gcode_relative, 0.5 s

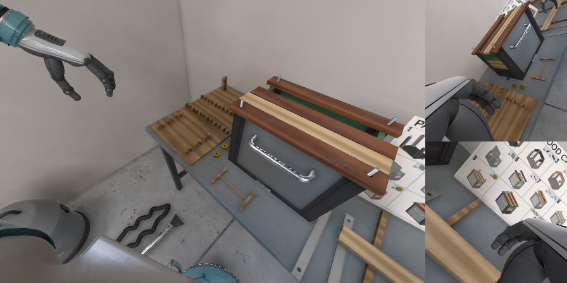R 328 -481 53, 0 1 -100, 91 -41 -1, 63, tips 15 8 124, 24 86 125, 6 86 125. L 402 439 340, 0 0 -100, -64 77 0, 60, tips 15 -10 124, 24 -84 125, 7 -84 125. Base. Head 20 49. Camera 171 27 560, 62 23 -75, 35 -94 0

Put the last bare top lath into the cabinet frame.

T1 G91 G1 X-0.6 Y0.0 Z-7.7 A-0.3 B-0.2 C0.0 S63.3
T2 G91 G1 X0.0 Y0.0 Z0.0 A0.0 B0.0 C0.0 S60.2
